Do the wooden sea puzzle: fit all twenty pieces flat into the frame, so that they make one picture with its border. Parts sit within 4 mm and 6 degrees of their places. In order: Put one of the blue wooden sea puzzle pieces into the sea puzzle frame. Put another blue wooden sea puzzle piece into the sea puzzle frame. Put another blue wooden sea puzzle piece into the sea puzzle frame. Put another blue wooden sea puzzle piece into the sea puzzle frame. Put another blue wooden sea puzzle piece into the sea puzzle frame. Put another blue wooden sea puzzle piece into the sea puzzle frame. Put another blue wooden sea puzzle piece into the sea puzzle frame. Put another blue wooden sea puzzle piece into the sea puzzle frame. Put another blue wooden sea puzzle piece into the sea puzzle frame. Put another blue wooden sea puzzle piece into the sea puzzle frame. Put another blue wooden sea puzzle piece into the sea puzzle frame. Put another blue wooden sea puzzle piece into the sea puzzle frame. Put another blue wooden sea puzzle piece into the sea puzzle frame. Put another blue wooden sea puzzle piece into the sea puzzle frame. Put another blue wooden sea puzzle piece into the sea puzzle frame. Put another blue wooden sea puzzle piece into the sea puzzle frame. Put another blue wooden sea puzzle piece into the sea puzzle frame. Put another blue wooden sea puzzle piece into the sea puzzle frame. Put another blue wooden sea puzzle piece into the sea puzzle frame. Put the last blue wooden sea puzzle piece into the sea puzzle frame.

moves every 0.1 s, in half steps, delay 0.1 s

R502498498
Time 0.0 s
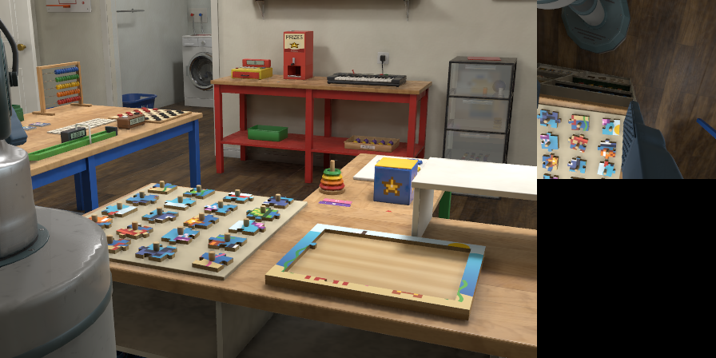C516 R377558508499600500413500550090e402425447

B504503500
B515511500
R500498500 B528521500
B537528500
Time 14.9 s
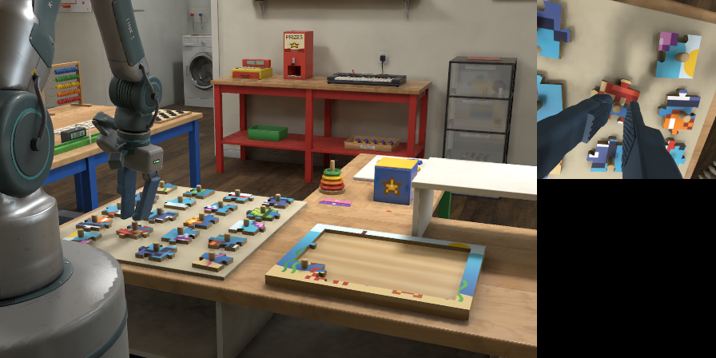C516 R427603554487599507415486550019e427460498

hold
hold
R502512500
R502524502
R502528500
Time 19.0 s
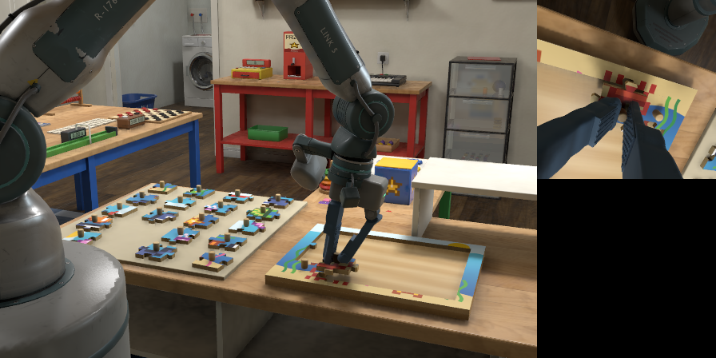C516 R525604499485599506408484536009e480467466

hold
hold
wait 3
R494496501
hold
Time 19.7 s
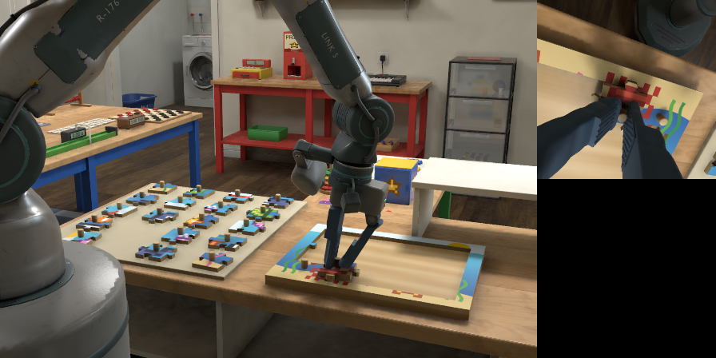C516 R525605499485599506408484535009e481468467

hold
R498498500
hold
hold
R496498499500496500500
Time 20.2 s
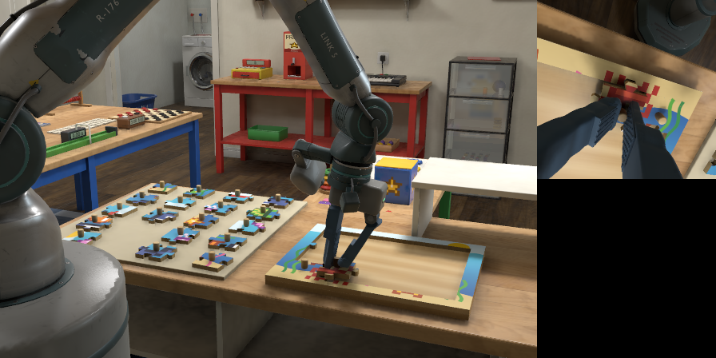C516 R525605499485599506408484535009e481468467

R495500497500494502500
R495502497500494502500
R498502498
R498502500
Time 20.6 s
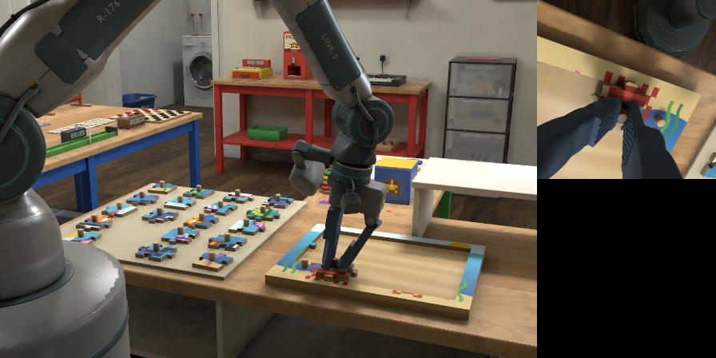C516 R524606499484599505407483532009e482469467

R498504500
hold
hold
hold
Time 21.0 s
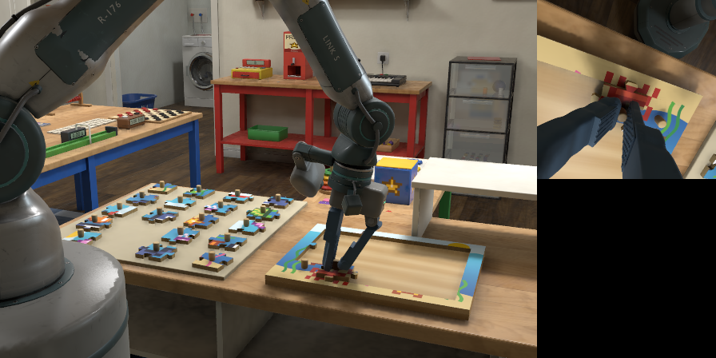C516 R525606499484599505407483532009e482469467

R498500500
R498498500
hold
R498500500
R498500500
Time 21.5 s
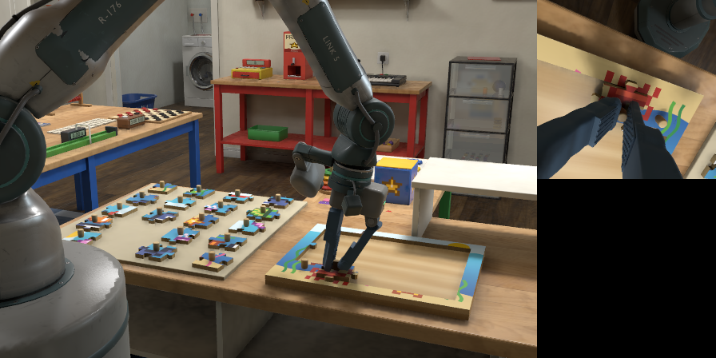C516 R525606499484599505407483532009e482469467

R498500498
hold
hold
hold
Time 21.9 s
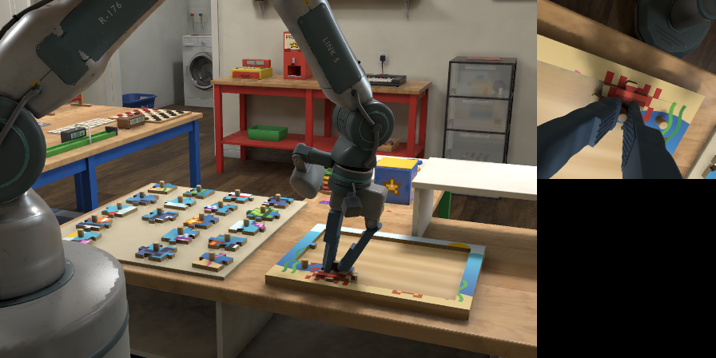C516 R525607499484599505407483532009e482470467

R496502499500504498500
R496504499499506496500
R496504499
R498500498500500500510
hold
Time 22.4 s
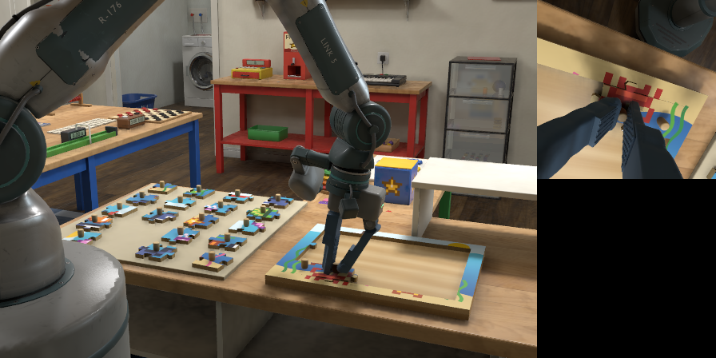C516 R525608499486599505407485534009e482469468

hold
R498498500
R498494500
R496478501
